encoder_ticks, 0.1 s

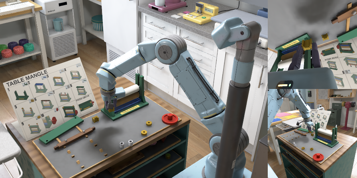R joints -9 38 14 91 -33 55 33, 610 171 123, 13 -4 -99, 26 97 0, 26. Torso joints 510. Base. Camera -482 853 1005, 68 -52 -52, -61 -79 -2
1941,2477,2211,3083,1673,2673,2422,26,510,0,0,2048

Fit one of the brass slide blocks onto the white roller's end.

2011,2434,2228,3109,1685,2686,2326,0,510,0,0,2048
